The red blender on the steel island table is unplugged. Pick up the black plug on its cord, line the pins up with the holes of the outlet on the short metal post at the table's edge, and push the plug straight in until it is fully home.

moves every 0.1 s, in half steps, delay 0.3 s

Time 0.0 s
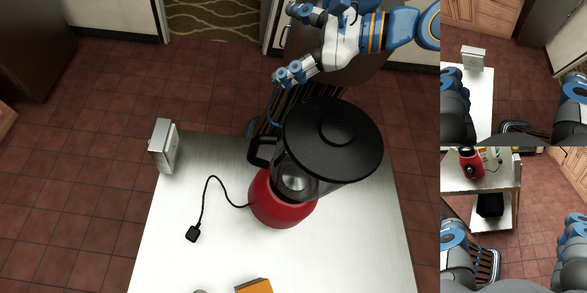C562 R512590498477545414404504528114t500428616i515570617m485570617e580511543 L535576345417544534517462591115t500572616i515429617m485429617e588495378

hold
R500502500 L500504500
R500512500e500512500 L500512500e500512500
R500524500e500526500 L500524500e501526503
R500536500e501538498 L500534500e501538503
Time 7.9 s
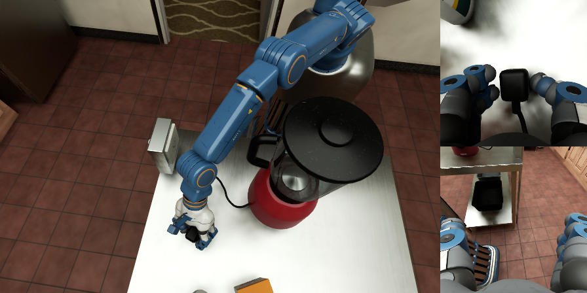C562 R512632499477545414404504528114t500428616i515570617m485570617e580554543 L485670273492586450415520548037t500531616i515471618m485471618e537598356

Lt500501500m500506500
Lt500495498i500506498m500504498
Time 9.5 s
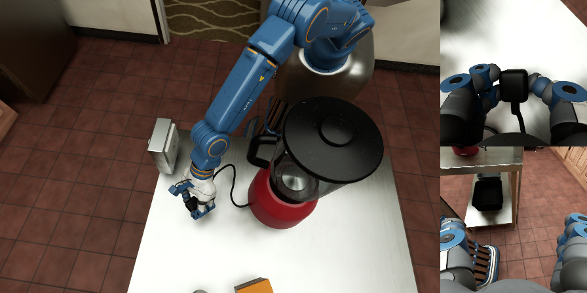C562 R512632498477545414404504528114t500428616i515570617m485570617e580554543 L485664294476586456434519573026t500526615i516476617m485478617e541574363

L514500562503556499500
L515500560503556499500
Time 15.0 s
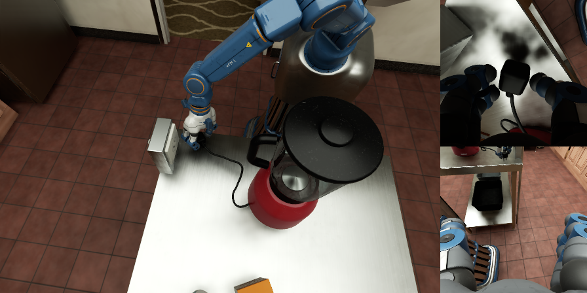C562 R513632498477545414404504528114t500428616i515570617m485570617e580554543 L487668347496597477572519567037t500531616i515472618m485471617e548565364

Lt500495500i500506500
Lt500496498i500504498m500504499
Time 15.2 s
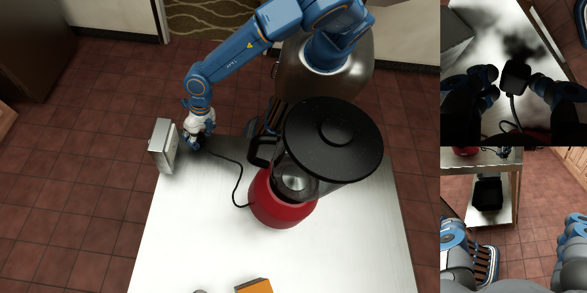C562 R512632499477545414404504528114t500428616i515570617m485570617e580554543 L487668347496597478571519568034t500529616i515474618m484470617e548565364

L500500500t500488494i500511494m500511496
Lt500480487i500518489m500518492
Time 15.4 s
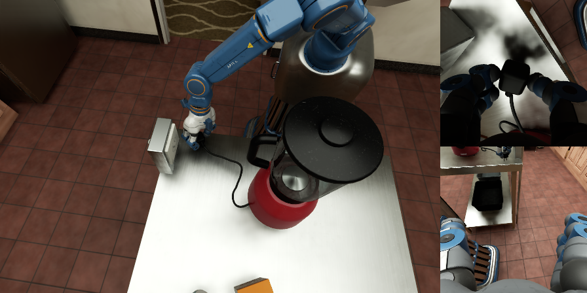C562 R512632498477545414404504528114t500428616i515570617m485570617e580554543 L487668347495597478571519568031t500527616i515476618m484470617e548565364

Lt500479486i499519488m501518491
Lt500482490i497518490m501511496
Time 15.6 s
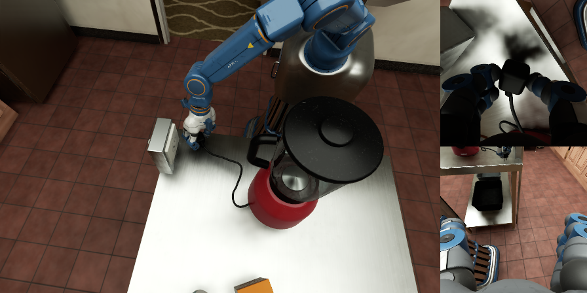C562 R512632498477545414404504528114t500428616i515570617m485570617e580554543 L487668347495597478571519568030t500526616i515477619m484470617e548565364

Lt500484491i496519490m502509497
L504496498
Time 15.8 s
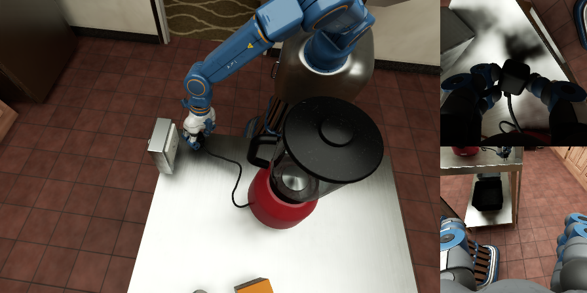C562 R512632499477545414404504528114t500428616i515570617m485570617e580554543 L487668347495597478571519568025t500524615i517477617m484476615e548565364

L508492498
L511486498t500487494i495517492m502506498
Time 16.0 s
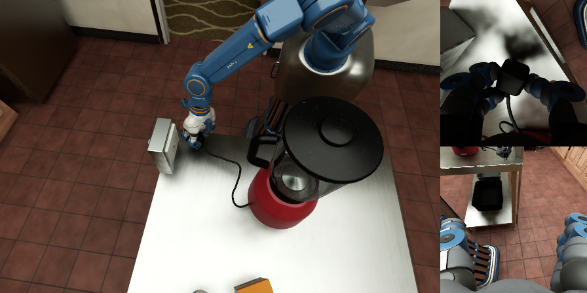C562 R512632498477545414404504528114t500428616i515570617m485570617e580554543 L487668347495597478571519568023t500523614i518477617m484477615e548565364

L511484498
L509486497t500487493i495517491
